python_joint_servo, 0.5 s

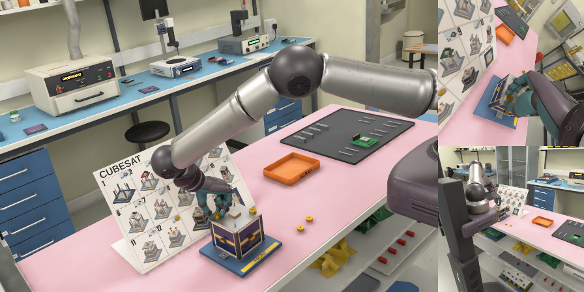R joints -51 71 -18 53 -10 83 135, 529 314 986, 0 0 -100, -1 -100 0, 12, tips 16 33 124, 23 60 125, 6 60 125, -10 41 63, -21 39 58. Torso joints 851. Base. Camera -223 833 1585, 73 -55 -41, -64 -75 -14
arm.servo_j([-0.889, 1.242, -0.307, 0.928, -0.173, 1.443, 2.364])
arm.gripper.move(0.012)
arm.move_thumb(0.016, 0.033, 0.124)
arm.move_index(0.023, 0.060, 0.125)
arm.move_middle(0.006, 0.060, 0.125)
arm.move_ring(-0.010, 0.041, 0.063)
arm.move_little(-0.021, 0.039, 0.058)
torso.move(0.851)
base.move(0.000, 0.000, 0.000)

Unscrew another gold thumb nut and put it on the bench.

arm.servo_j([-0.999, 0.964, -0.341, 1.570, -0.718, 0.491, 1.819])
arm.gripper.move(0.000)
arm.move_thumb(0.017, 0.055, 0.115)
arm.move_index(0.022, 0.049, 0.122)
arm.move_middle(0.005, 0.047, 0.120)
arm.move_ring(-0.010, 0.041, 0.059)
arm.move_little(-0.020, 0.039, 0.053)
